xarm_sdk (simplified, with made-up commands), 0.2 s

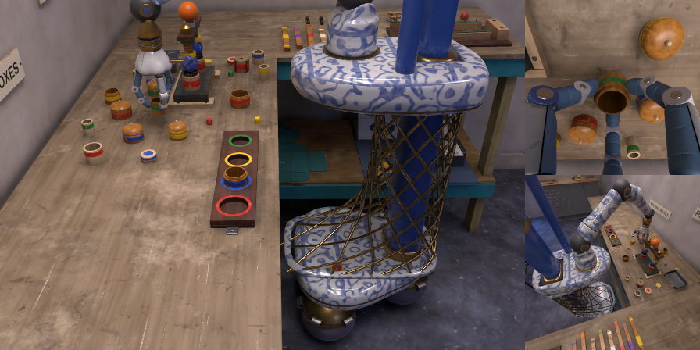R 583 176 909, 0 0 -100, 51 86 0, 36, tips 0 -26 145, 22 13 146, -23 14 146. Base. Camera 271 1449 1517, 3 -83 -55, -100 -2 -2
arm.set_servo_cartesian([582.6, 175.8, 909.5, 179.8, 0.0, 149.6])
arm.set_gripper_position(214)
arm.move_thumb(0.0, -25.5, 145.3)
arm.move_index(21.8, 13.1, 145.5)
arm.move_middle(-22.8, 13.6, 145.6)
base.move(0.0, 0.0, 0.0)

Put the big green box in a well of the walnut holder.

arm.set_servo_cartesian([539.5, 199.4, 925.7, 180.0, -0.3, 149.6])
arm.set_gripper_position(126)
arm.move_thumb(0.0, -2.0, 133.7)
arm.move_index(-7.5, -4.0, 126.7)
arm.move_middle(7.1, -4.1, 126.6)
